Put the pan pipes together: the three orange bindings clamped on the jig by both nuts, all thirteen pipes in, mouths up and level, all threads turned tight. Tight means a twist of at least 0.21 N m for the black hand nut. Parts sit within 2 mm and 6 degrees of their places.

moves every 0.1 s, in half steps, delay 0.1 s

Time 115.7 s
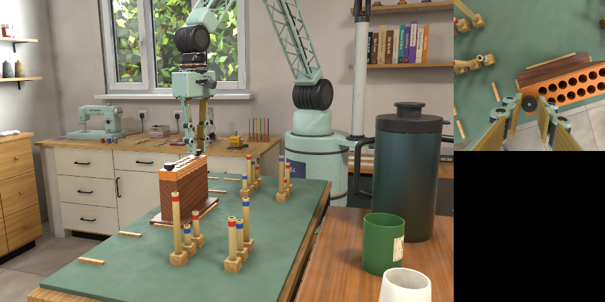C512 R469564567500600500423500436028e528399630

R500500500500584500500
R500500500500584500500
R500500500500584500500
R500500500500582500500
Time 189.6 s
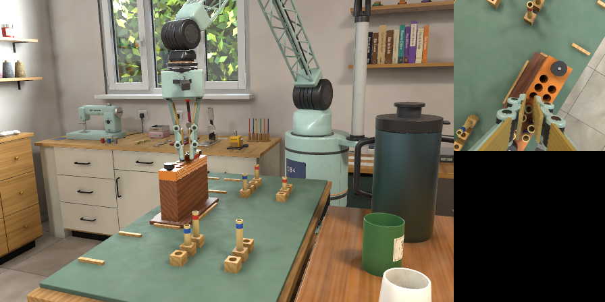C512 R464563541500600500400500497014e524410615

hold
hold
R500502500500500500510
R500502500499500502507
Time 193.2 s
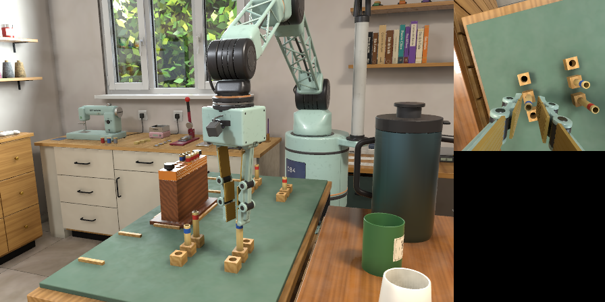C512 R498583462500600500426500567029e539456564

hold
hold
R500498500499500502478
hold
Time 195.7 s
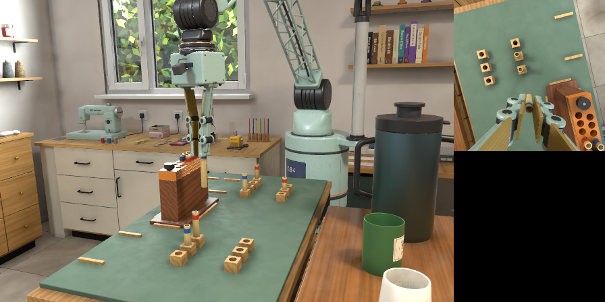C512 R475551504499600498426501567014e532418598

R452454588
R452454588
R451454587
R451458587
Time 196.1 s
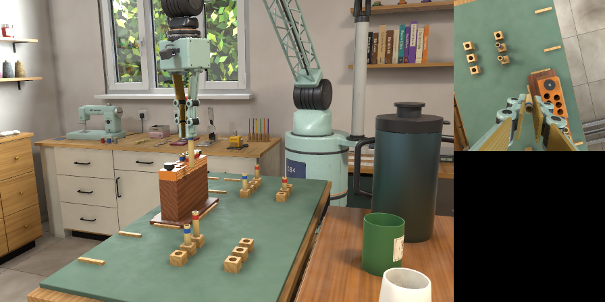C512 R466541522500600498426501567014e530409612

R454472580
R463488566
R475506541504500500500
R488516521
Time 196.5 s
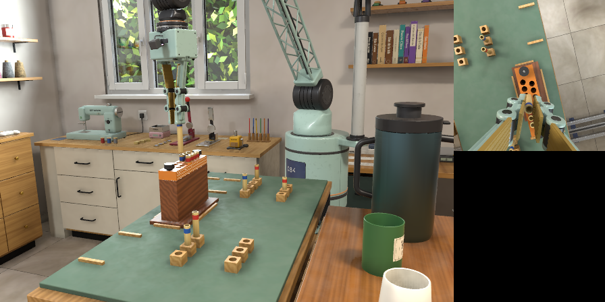C512 R457535539500600498426501567014e528403623

R495516506
hold
R501500498
hold
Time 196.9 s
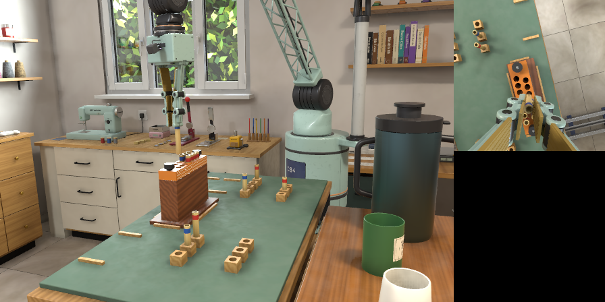C512 R455537542500600500426500567014e526404623

hold
hold
R497514501
R497528501
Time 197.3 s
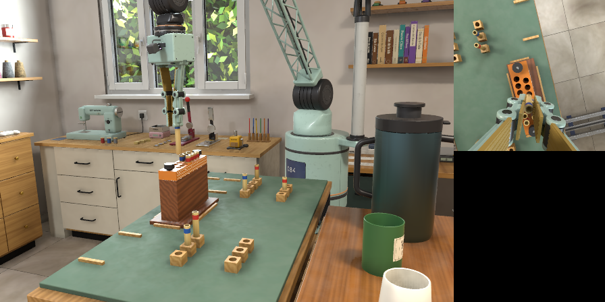C512 R455537541500600500426500567014e526404622

R497540501
R500544500
R500558500499500502500
R500572500
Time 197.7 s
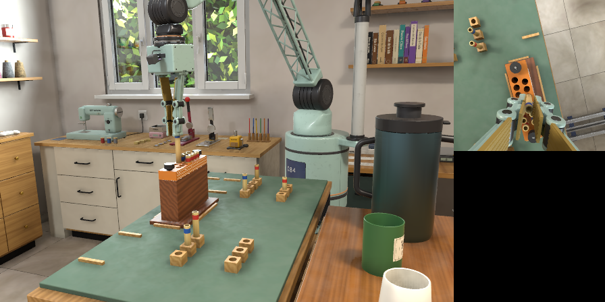C512 R455546541500600500426500567014e524406620

R500576500
R500568500
R500550500
R502532501
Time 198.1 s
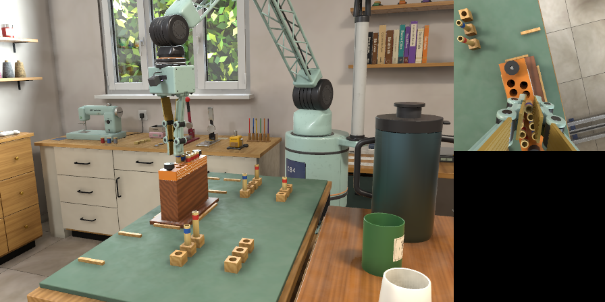C512 R455561541500600500426500567014e521411616

R500514500
hold
R500502500
hold
R500502500500500500510
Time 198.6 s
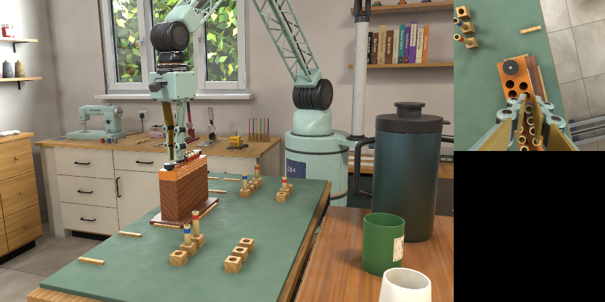C512 R455563541500600500426500567014e520412615

R500502500500500500507
hold
hold
R500496500
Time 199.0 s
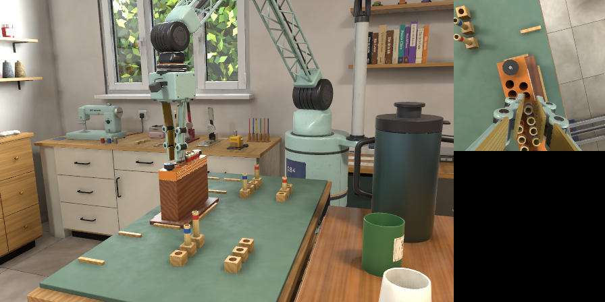C512 R455564541500600500426500567021e520412615

R500482500
R500466496
R506454478500492500500
R513456455500484500508
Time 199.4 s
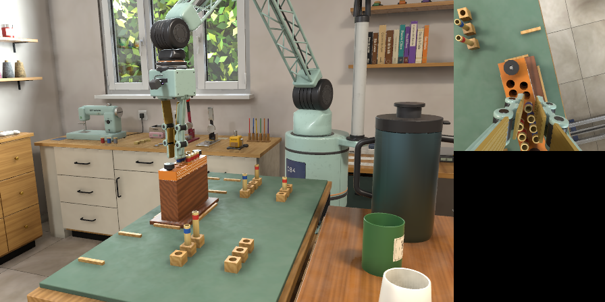C512 R455560541499600500426500567021e521411616

R523476426503474499500
R529496405503466499500
R532514393500460500500
R534520394498460499500
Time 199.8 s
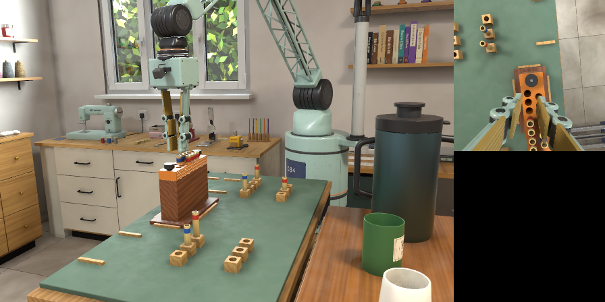C512 R459554528500600500416500554029e523414610

R531520395498462499500
R530524392498462499500
R532528393497462501500
R532536398496462500500
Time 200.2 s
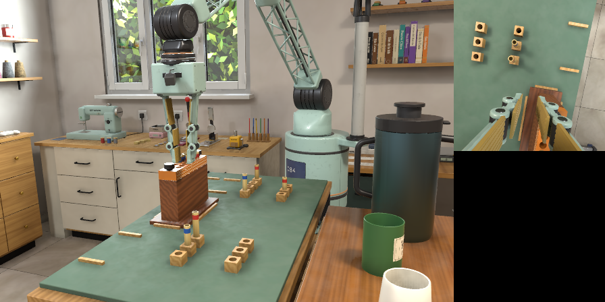C512 R465558506500600501404500529029e524425595

R530552403496464500500
R525564417496468500500
R519574438496478500500
R512574461496486500500
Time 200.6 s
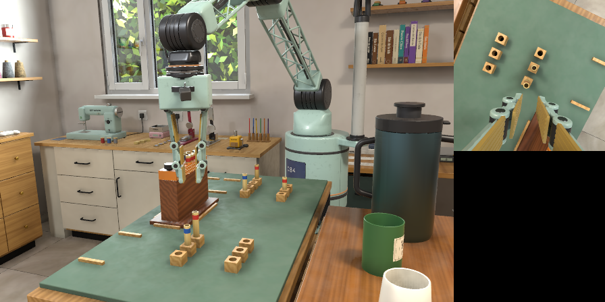C512 R471567487501600502400501504029e525440581

R505558480
R503538490
R501516498
R500506500
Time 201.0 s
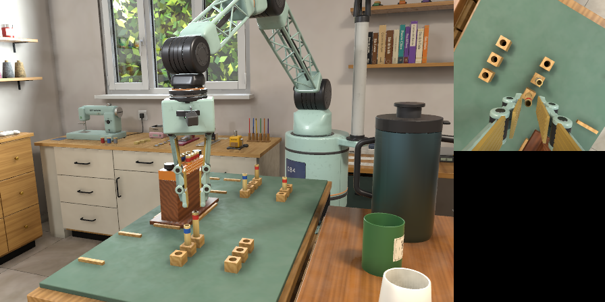C512 R473579482501600501400501498029e525448576

hold
hold
R502516501500498500500
R502532501
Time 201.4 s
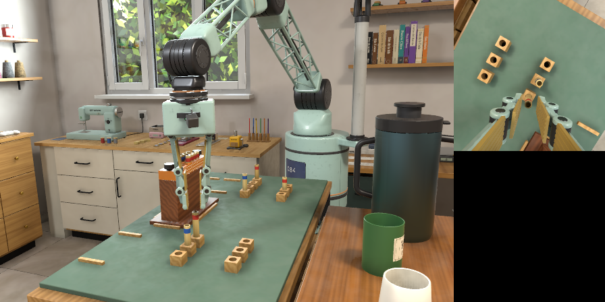C512 R473580482501600500400501498029e525447576

R500540500
R500530500
R500514500
hold
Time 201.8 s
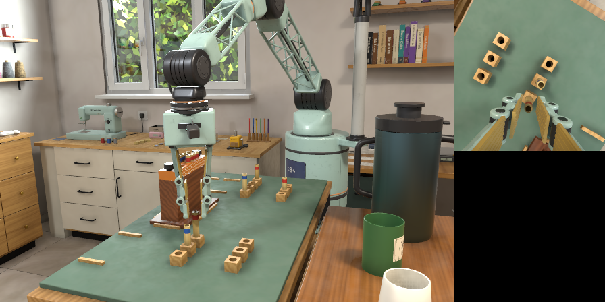C512 R473586482501600500400501497029e524450575

R500500500
R500500500499500502478
hold
hold
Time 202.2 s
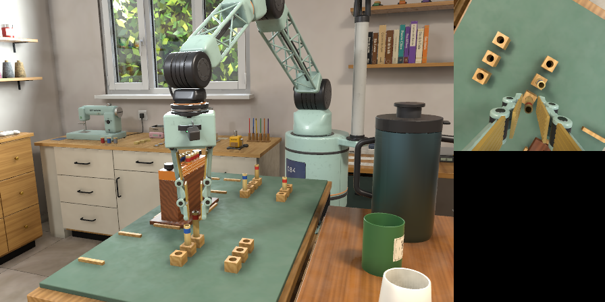C512 R473587482500600500400500497029e524450575

hold
R500500500
hold
R500496500
